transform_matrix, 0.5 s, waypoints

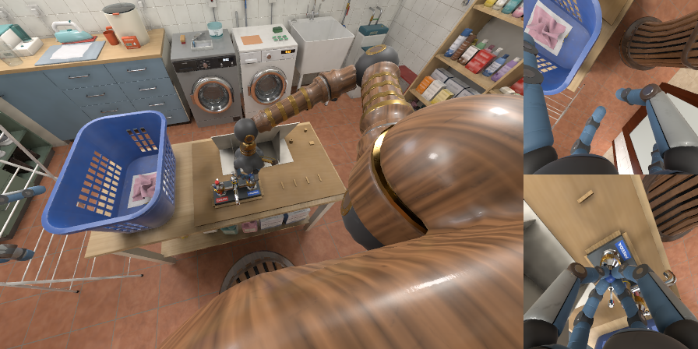R 498 -188 952, 0 0 -100, 0 100 0, 13, tips 0 -17 178, 16 0 178, 0 16 178, -18 0 178. L 383 414 1251, -2 -15 -99, -40 -90 15, 33, tips 0 27 179, 146 0 158, 0 -27 179, -146 0 157. Base. Head -28 58. Camera 94 -30 1655, 46 -25 -85, -47 -88 0
right matrix: -1.000 -0.002 0.000 0.498 -0.002 1.000 -0.001 -0.188 0.000 -0.001 -1.000 0.952; gripper: 0.013; thumb: 0.000 -0.017 0.178; index: 0.016 0.000 0.178; middle: 0.000 0.016 0.178; ring: -0.018 0.000 0.178
left matrix: 0.915 -0.403 -0.020 0.383 -0.402 -0.903 -0.152 0.414 0.043 0.147 -0.988 1.251; gripper: 0.033; thumb: 0.000 0.027 0.179; index: 0.146 0.000 0.158; middle: 0.000 -0.027 0.179; ring: -0.146 0.000 0.157
base: 0.000 0.000 0.000
head: -0.489 1.016

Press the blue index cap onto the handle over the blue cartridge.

right matrix: -1.000 -0.001 -0.002 0.498 -0.001 1.000 0.001 -0.187 0.002 0.001 -1.000 0.958; gripper: 0.031; thumb: 0.000 -0.029 0.178; index: 0.029 0.000 0.178; middle: 0.000 0.029 0.178; ring: -0.029 0.000 0.178
left matrix: 0.915 -0.403 -0.020 0.384 -0.402 -0.903 -0.151 0.414 0.043 0.147 -0.988 1.251; gripper: 0.034; middle: 0.000 -0.027 0.178; ring: -0.146 0.000 0.158
